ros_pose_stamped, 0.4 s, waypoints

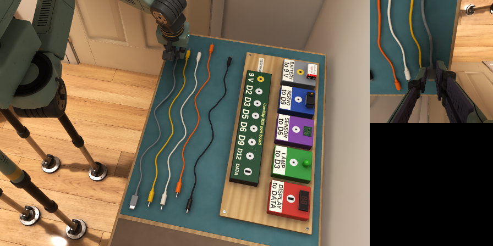R 527 278 909, 1 23 -97, -100 1 -1, 16. Base. Camera 712 -429 1786, -11 47 -88, 98 21 -1
pose: {position: {x: 0.5271, y: 0.2776, z: 0.9090}, orientation: {x: -0.699, y: 0.705, z: 0.081, w: 0.086}}
gripper: {position: 0.0159}
base: {forward: 0.0000, left: 0.0000, turn_left: 0.000}

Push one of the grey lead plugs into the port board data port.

pose: {position: {x: 0.5975, y: 0.1920, z: 0.9426}, orientation: {x: -0.701, y: 0.707, z: -0.070, w: -0.064}}
gripper: {position: 0.0000}
base: {forward: -0.0006, left: 0.0000, turn_left: 0.000}
